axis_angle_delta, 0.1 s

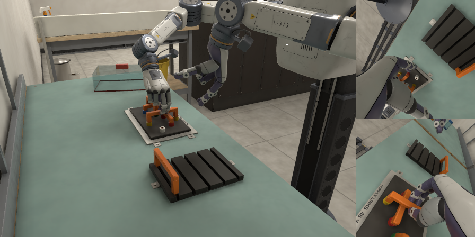R 618 -86 66, 0 4 -100, 0 100 4, 7, tips 15 36 123, 24 57 125, 6 58 125, -10 43 56, -22 42 51. L 608 113 207, 74 -31 -59, 65 11 75, 96, tips 15 13 123, 24 -104 125, 7 -107 125, -10 -40 69, -22 -39 63. Base. Camera 922 747 470, -36 -82 -44, -92 40 -1

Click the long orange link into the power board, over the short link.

right position: 0.1 0.0 0.3; rotation: -0.16 -0.97 -0.20 0.2; gripper: 0.0; thumb: 0.3 2.9 -1.3; index: -0.4 -1.5 -0.6; middle: -0.1 -1.5 -0.7; ring: 0.0 0.0 0.0; little: 0.0 0.0 0.0
left position: 0.1 0.0 0.0; rotation: -0.29 0.13 0.95 1.6; gripper: 8.7; thumb: 0.0 -1.2 0.1; index: 0.0 1.1 0.0; middle: 0.0 1.2 0.0; ring: 0.0 0.0 -0.3; little: 0.1 0.0 -0.3
base: 0.0 0.0 0.0
